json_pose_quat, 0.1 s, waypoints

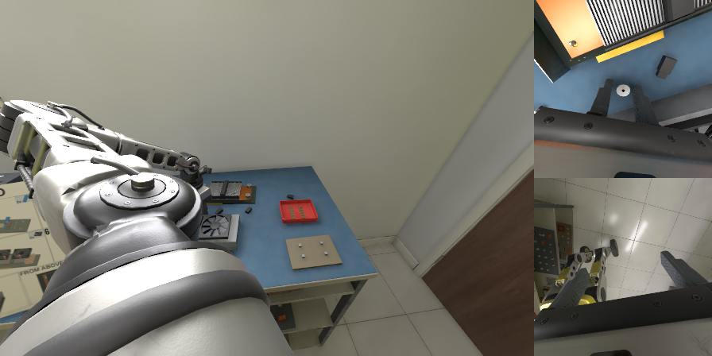R 280 -356 1143, 0 0 -100, 0 -100 0, 110. L 135 608 867, 0 0 -100, 41 -91 0, 32. Base. Head 57 36. Camera 88 74 1360, 44 68 -58, 84 -54 0
{"right": {"position": [0.280, -0.356, 1.143], "rotation": [0.000, -1.000, 0.000, 0.000], "gripper": 0.110}, "left": {"position": [0.135, 0.608, 0.867], "rotation": [0.002, 0.978, 0.208, -0.001], "gripper": 0.032}, "base": [0.000, 0.000, 0.000], "head": [1.000, 0.620]}

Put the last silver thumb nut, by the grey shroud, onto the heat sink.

{"right": {"position": [0.279, -0.356, 1.142]}, "left": {"position": [0.135, 0.608, 0.868], "rotation": [0.002, 0.978, 0.208, -0.002]}, "head": [0.997, 0.620]}
